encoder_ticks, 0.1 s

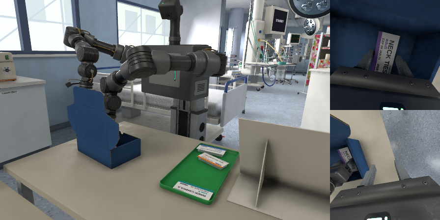R joints 114 36 -119 128 -67 -3 -2, 465 -248 146, 17 0 -98, 1 -100 0, 52. L joints 95 -14 -118 90 -65 -12 15, 489 -55 23, 29 1 -96, 2 -100 0, 63. Torso joints 710. Base. Camera 1013 764 459, -73 -63 -27, -65 76 2
3346,2456,696,3500,1286,2012,2022,52,3124,1894,706,3073,1303,1916,2222,63,710,0,0,2048

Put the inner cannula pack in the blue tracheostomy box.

3346,2455,696,3501,1285,2012,2024,52,3192,1927,760,3139,1262,1956,2248,63,710,0,0,2048
